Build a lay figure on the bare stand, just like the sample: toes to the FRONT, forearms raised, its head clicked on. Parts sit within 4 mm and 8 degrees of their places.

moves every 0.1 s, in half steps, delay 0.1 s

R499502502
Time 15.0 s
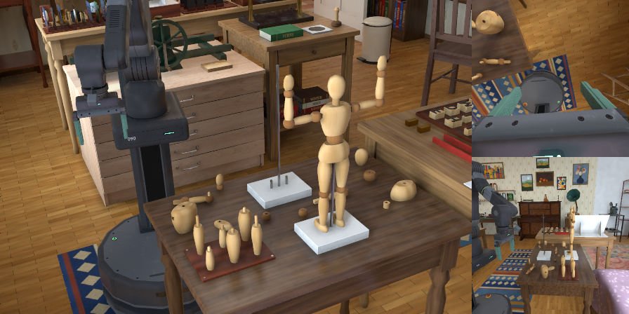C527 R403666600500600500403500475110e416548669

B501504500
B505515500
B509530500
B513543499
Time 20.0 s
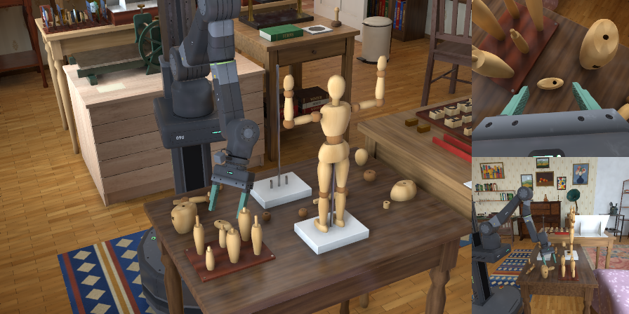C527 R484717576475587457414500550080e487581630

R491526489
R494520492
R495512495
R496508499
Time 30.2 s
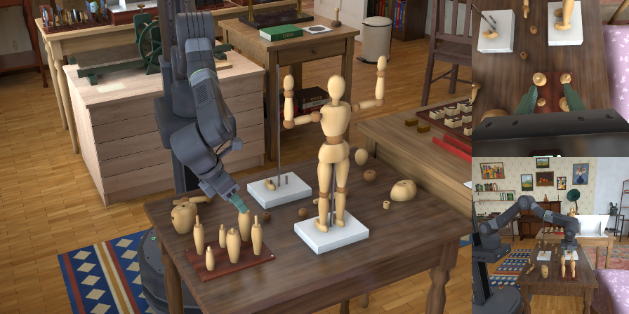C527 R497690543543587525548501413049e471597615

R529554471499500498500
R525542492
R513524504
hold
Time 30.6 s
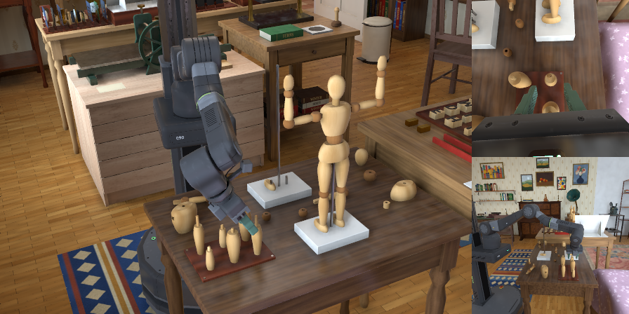C527 R502700538544586525549500413049e474612609

hold
R500500500
hold
R501502502
R507510506499498502500
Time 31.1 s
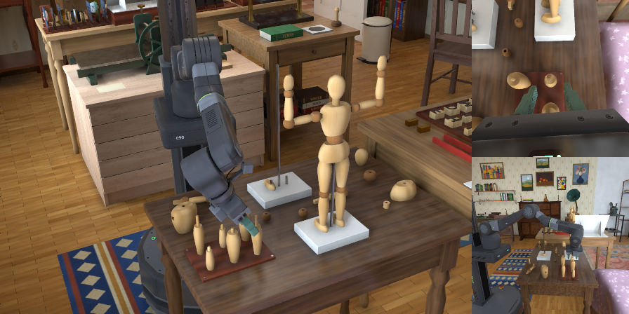C527 R502701538544586525549500413049e474612609

R514522508
R518532509
R518536511
R516534511
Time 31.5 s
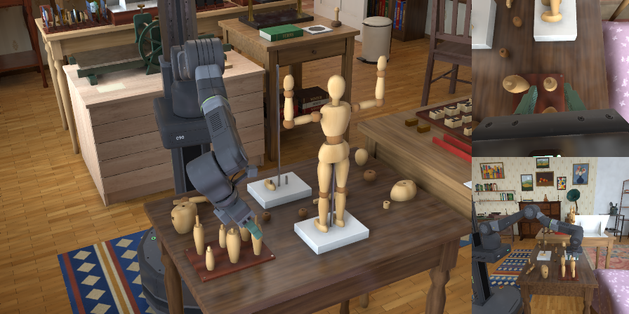C527 R505705539543587525549500413049e476614609

R514526510500500500473
R507514506
hold
hold
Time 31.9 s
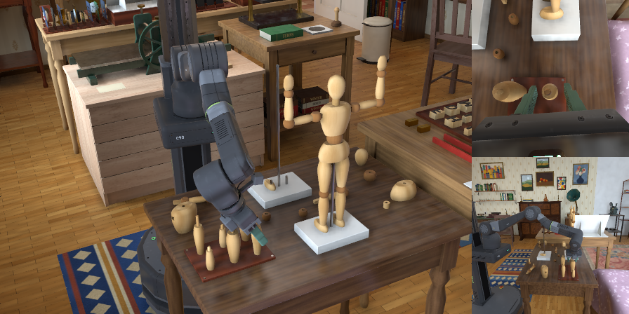C527 R508710541543587525549500413049e478616609

hold
hold
R499496502
R499482502
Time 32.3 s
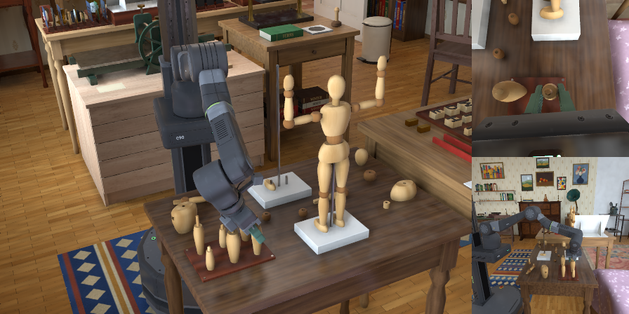C527 R507710541543587525549500413026e478616609

R501466502
R506454510
R511450522
R520442541
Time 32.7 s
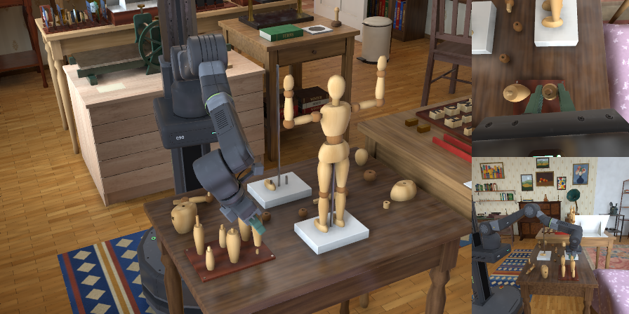C527 R508702542543587525549500413026e478611610

R526440561
R525440580
R516444590
R503452594
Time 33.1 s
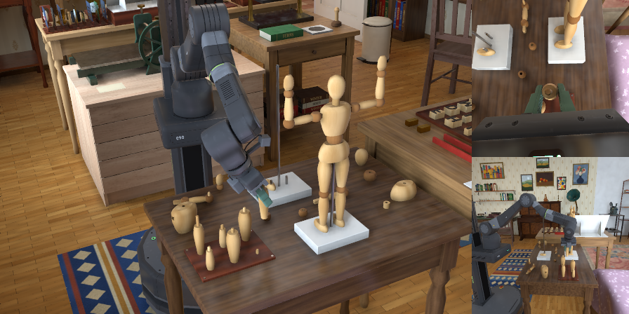C527 R513690556543587524549500413026e480593619

R493464598
R484476601
R483486605
R490500609
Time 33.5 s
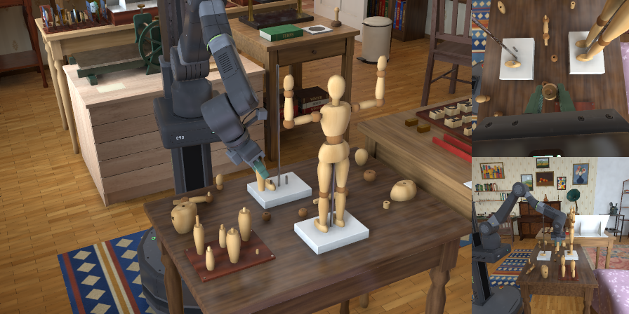C527 R511683577543587524549500413026e479575633

R502514611
R517528609
R531538602
R537544589
